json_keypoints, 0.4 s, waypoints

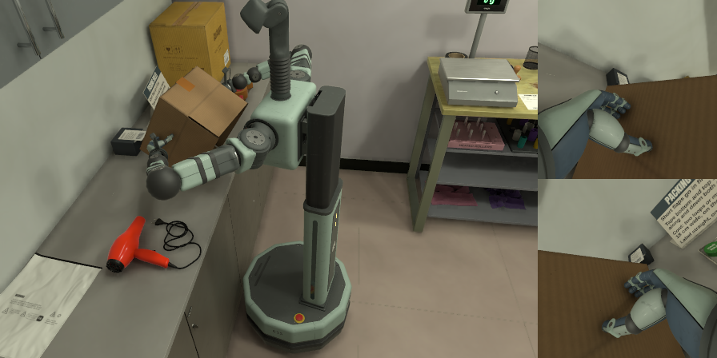R 487 -188 1033, 2 100 -1, 92 -2 -39, 62, tips 13 1 104, 18 77 105, 4 76 105, -10 78 102. L 488 103 1038, 0 -100 0, -92 0 39, 61, tips 14 -3 105, 18 -76 105, 3 -79 105, -10 -76 102. Base. Camera -388 1128 1895, 31 -70 -64, -93 -37 -4
{"right": {"points": [484.6, -307.8, 1034.0, 448.6, -187.1, 1049.2, 524.6, -188.6, 1017.2], "thumb": [13.5, 1.4, 104.2], "index": [17.7, 76.6, 105.4], "middle": [3.7, 76.3, 105.1], "ring": [-10.3, 77.6, 102.1]}, "left": {"points": [488.2, 222.7, 1038.3, 451.0, 102.6, 1054.2, 525.8, 102.8, 1022.1], "thumb": [13.6, -3.4, 105.1], "index": [17.8, -76.4, 105.2], "middle": [3.4, -78.6, 105.2], "ring": [-10.2, -76.5, 101.9]}, "base": [0.0, 0.0, 0.000]}

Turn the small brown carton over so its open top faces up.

{"right": {"points": [475.3, -284.6, 1004.0, 447.4, -164.0, 1029.7, 507.2, -165.3, 976.6], "thumb": [16.7, 5.5, 105.1], "index": [17.7, 76.3, 105.7], "middle": [3.6, 79.0, 105.7], "ring": [-10.4, 77.3, 102.2]}, "left": {"points": [483.8, 225.5, 1008.3, 464.3, 105.7, 1023.8, 499.5, 105.2, 992.6], "thumb": [13.5, -23.8, 103.0], "index": [17.6, -64.5, 105.3], "middle": [3.2, -69.2, 105.1], "ring": [-10.1, -76.7, 101.9]}, "base": [0.6, -0.5, 0.000]}
